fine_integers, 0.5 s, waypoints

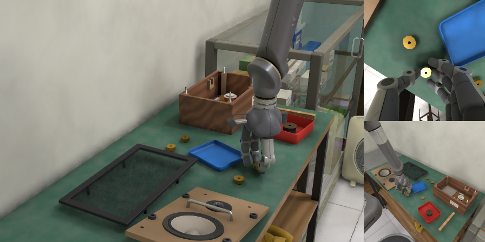R 449 51 35, 2 -3 -100, 42 -91 4, 24, tips 0 -21 175, 30 17 176, 0 26 179, -30 18 177. Base. Camera 378 1218 683, 22 -88 -41, -97 -24 -1
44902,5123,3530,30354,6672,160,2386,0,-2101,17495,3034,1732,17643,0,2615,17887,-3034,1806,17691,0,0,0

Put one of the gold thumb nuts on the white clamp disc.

44873,5136,4830,30328,6677,163,908,0,-1487,17305,3034,1708,17634,0,1648,17616,-3034,1772,17699,1,-1,-1
